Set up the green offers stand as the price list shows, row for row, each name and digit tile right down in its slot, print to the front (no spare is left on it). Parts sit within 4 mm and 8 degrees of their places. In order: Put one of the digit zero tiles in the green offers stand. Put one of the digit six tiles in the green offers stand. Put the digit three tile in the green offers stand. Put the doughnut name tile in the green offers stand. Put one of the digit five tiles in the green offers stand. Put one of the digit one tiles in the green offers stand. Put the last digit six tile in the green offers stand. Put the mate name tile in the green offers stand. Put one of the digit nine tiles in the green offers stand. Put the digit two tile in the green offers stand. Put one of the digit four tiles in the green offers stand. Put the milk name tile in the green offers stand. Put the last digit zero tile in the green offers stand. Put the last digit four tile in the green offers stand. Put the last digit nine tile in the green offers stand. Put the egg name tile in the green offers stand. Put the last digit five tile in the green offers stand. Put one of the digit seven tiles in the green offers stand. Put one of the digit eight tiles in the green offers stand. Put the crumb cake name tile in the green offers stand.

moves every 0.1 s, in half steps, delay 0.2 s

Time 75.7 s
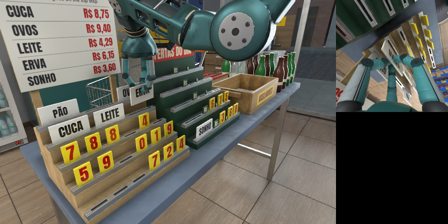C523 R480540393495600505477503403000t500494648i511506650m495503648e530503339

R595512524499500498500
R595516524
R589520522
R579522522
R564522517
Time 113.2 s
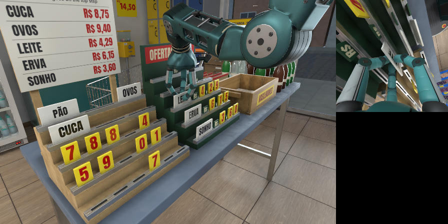C523 R509553411498600500476500403012t500485651i513508651m489506651e546507342

R500498500t500501499m501499499
R500490500
R500478500
R499460498
R495448493
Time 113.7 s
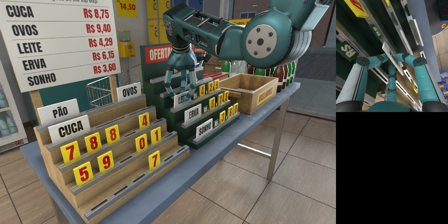C523 R509553411498600500476499403021t500481652i516509653m483510653e546507342

R482458475
R469478452
R457500431500500500500
R450514418503500501500
R446522413503500503500
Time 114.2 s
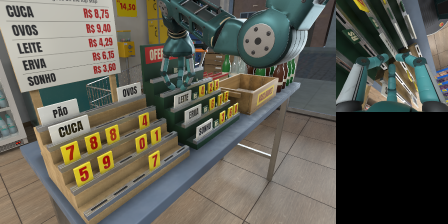C523 R506543405498600500476500403021t500482652i516509653m484509652e544507341

R446526413503498503500
R447528415
R448530417503500501500
R451528420
R455528425501500502500
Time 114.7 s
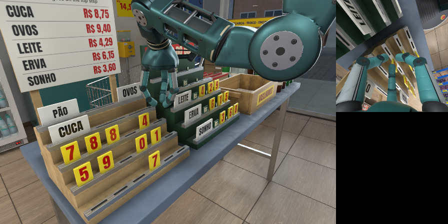C523 R491548382496600504477503403021t500482652i516509653m484509652e544510330

R462528439
R473526457
R485520476
R491516488
hold
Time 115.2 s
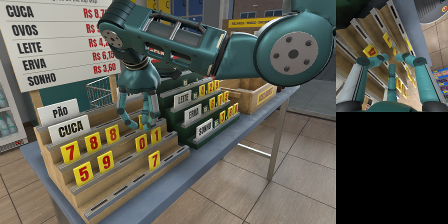C523 R480556364495600505477504403021t500482652i516509653m484509652e541510324

hold
R500500500
hold
R500502500
R500514500
R500526500
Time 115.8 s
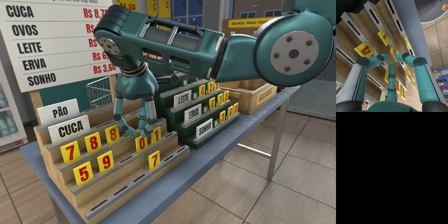C523 R479558362495600505477504403021t500482652i516509653m484509652e541509324

R500530500
R500530500t500503500i497499500m502499500
R500522500t500503499i495497498m504497498
R500510500t500514493i483490490m517490490
R500504500t500502500i498499500m502499500
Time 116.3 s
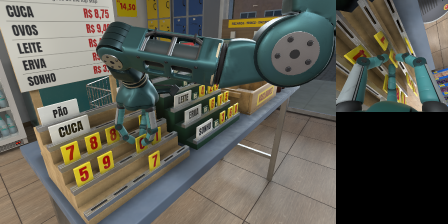C523 R479565362495600505477504403018t500483652i515509653m484509652e541510324

Rt500507497i491495495m509495496
Rt500513493i480488487m517490489
Rt500522485i470483475m528484477
Rt500523484i467481471m528484474
R500498500i467481470m527484474
